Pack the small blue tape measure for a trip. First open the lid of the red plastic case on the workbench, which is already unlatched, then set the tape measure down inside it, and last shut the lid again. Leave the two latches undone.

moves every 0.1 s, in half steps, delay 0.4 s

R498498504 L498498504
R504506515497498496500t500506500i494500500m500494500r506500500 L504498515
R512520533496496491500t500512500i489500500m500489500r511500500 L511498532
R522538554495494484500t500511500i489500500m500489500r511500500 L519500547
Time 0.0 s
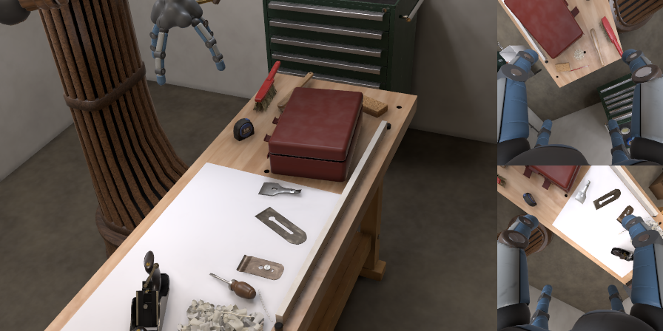C537 R442679606505600500446503416195t500390679i609500679m500609679r391500679e336630609 L550669738500600498401500516196t500610679i610500679m500390679r390500679e447612733

R530552573493490479500t500509500i489500500m500489500r511500500e491550496 L526500560e538500523
R533560581490488475500t500506500i489500500m500489500r511500500e495554497 L525500557
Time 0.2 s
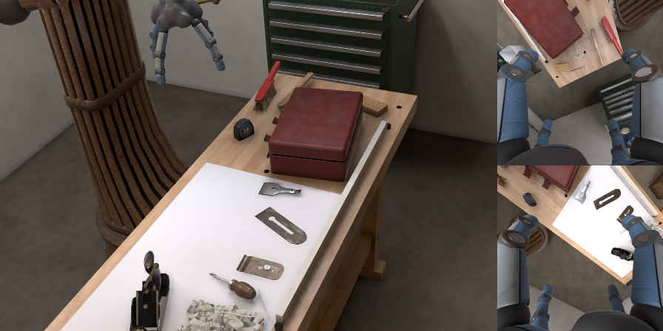C537 R442679606506600500446503416195t500391679i609500679m500609679r391500679e336630609 L550669738500600499401500516196t500610679i610500679m500390679r390500679e447612733

R535562582491488473500t500505500i489500500m500489500r511500500e495564497 L517498542
R535564582491488473500t500505500i489500500m500489500r511500500e500568500 L506498523e515504510
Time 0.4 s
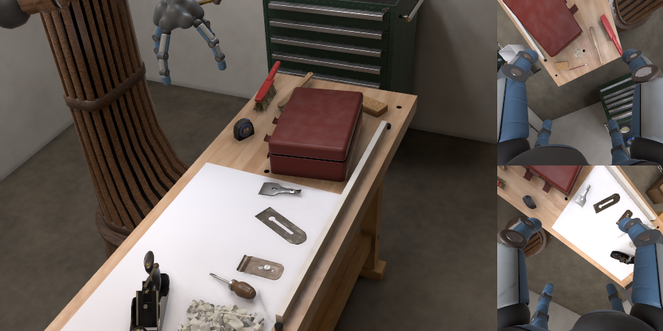C537 R444682610510599498448503415182t500399679i601500679m500601679r399500679e335632608 L552669741500600499401500516196t500610679i610500679m500390679r390500679e448612734

R534564580491488473500t500507500i489500500m500489500r511500500e508566502 L500496509
R534566580491488473500t500508500i496500500m500496500r504500500e512572504
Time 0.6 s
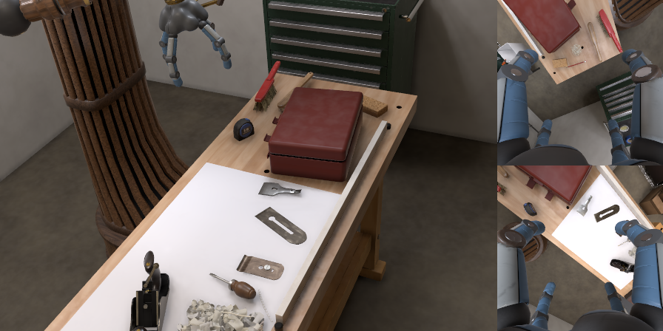C537 R449689618519598495452505412171t500405679i595500679m500595679r405500679e334637608 L556669748500600498401500516196t500610679i610500679m500390679r390500679e452612736

R535566582491488473500t500508500i496500500m500496500r504500500e511578505
R536564585491488473500t500508500i496500500m500496500r503500500e515584510
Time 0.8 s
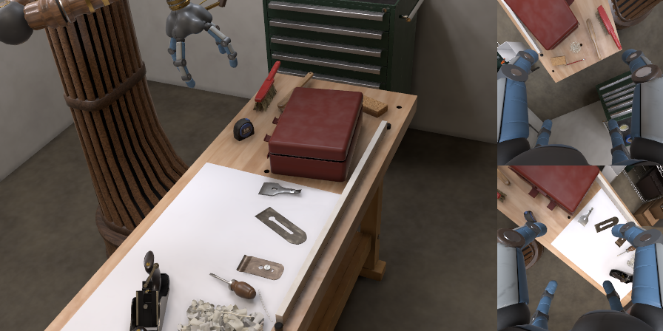C537 R454696627528596492456506410160t500408679i588500679m500588679r412500679e333643608 L557669752500600498401500516196t500610679i610500679m500390679r390500679e454612738

R538564584491488473500t500501500i493500500m500493500r507500500e518588513
R537566583491488473500t500512500i476500498m500476498r524500498e520592519
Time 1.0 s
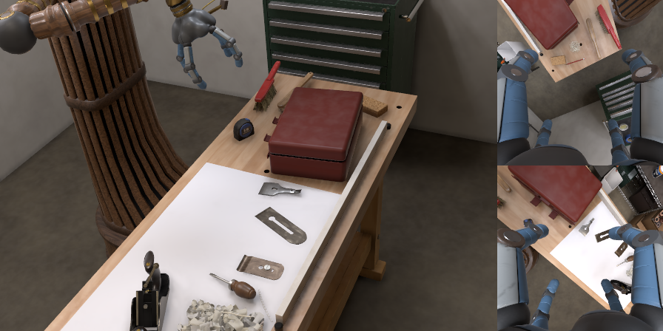C537 R458703635538592490461506408149t500412679i581500679m500581679r419500679e333650608 L557669752500600498401500516196t500610679i610500679m500390679r390500679e454612738

R537566583491488473500t500502500i500500499m500500499r501500500e521594524
R535566582489488472500t500505500i497500500m500497500r503500500e521598530
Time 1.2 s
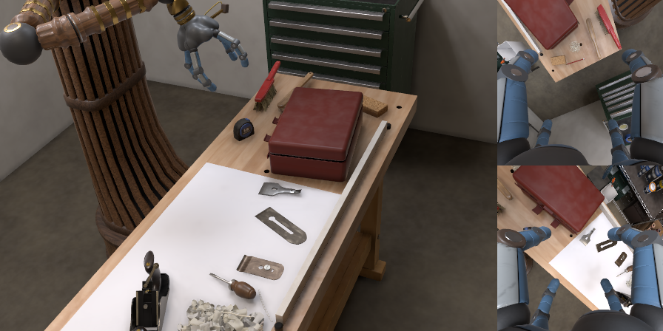C537 R462710644547587489466506406143t500417679i580500679m500580679r420500679e335658608 L557669751500600499401500516196t500610679i610500679m500390679r390500679e454612738

R536568581489488472500t500497499i512500500m500512500r488500500e517602538
R538570580491488473500m500507500e516604544
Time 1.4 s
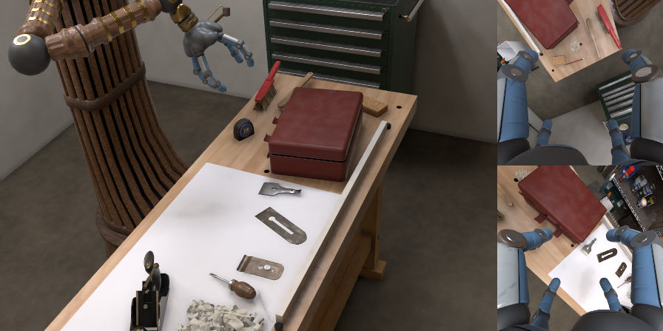C537 R467718652556582488471506405137t500419679i576500679m500576679r424500679e337667610 L557669752500600499401500516196t500610679i610500679m500390679r390500679e455611738

R541572574490490475500i506500500m500506500e516600548
R545578563491490478500e514592552
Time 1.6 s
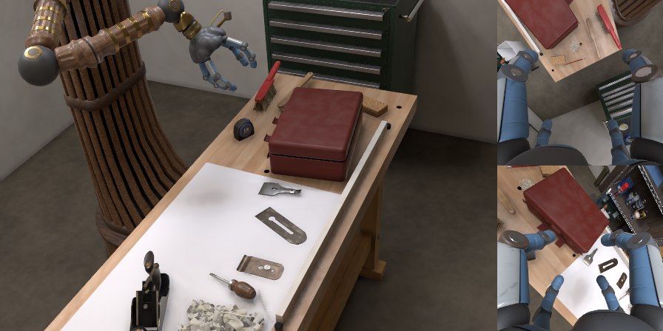C537 R472724661564576488475505403124t500425679i568500678m500568678r432500679e339677612 L558669752500600499401500516196t500610679i610500679m500390679r390500679e455611738

R551584546494492481500e512582551
R547576526496494487500e508574551
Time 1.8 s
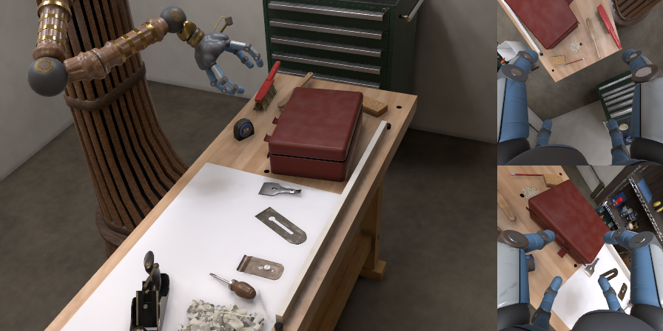C537 R477732670572568488480504402130t500424679i573500679m500573679r427500679e341688616 L557669752500600499401500516196t500610679i610500679m500390679r390500679e454611738

R536560509496498491500e497568550
R523542498e496548538
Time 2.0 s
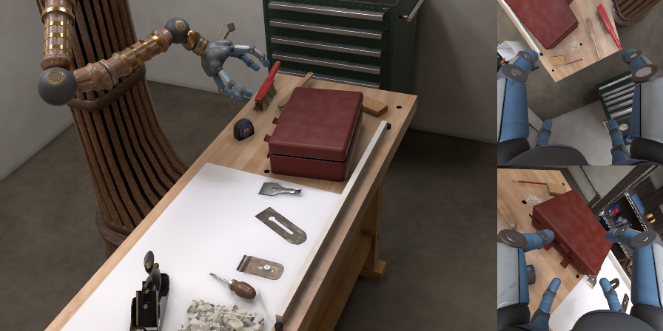C537 R482739677578561489484502401134t500423678i577500679m500577679r423500679e343699621 L557669752500600499401500516196t500610679i610500679m500390679r390500679e454612738

R513526496e501524521
R505512498
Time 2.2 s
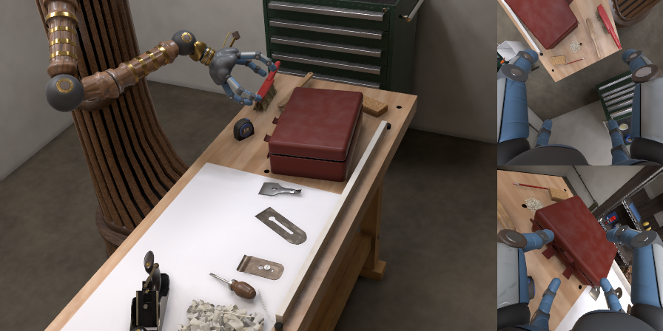C537 R488748682582556490487501401135t500423678i577500679m500577679r423500679e345708627 L557669752500600499401500516196t500610679i610500679m500390679r390500679e454612738

R502504501500500500500
hold
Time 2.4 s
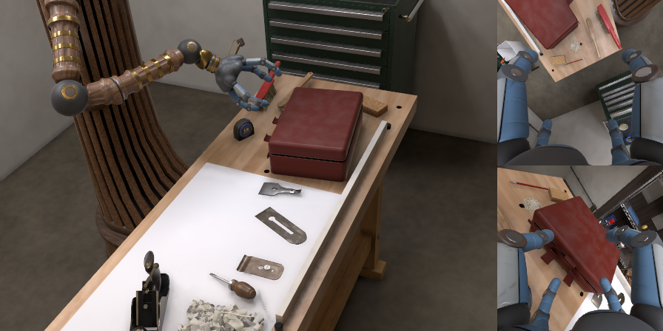C537 R492754682584553490488500401135t500423678i577500679m500577679r423500679e345715632 L558669752500600499401500516196t500610679i610500679m500390679r390500679e454612738

hold
hold
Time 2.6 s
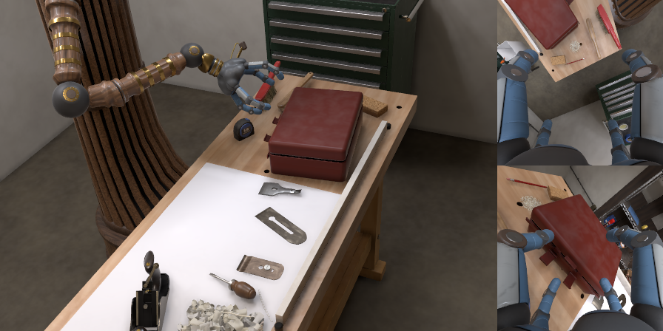C537 R493756681584553489488500401135t500423678i577500679m500577679r423500679e344718635 L557669752500600499401500516196t500610679i610500679m500390679r390500679e454611738

hold
hold
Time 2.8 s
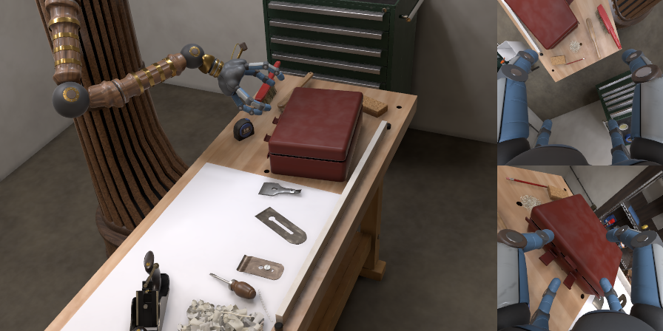C537 R493756681584553489488500401135t500423678i577500679m500577679r423500679e344719635 L557669752500600499401500516196t500610679i610500679m500390679r390500679e454611738

R497496505 L496498507
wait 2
L498498504
hold
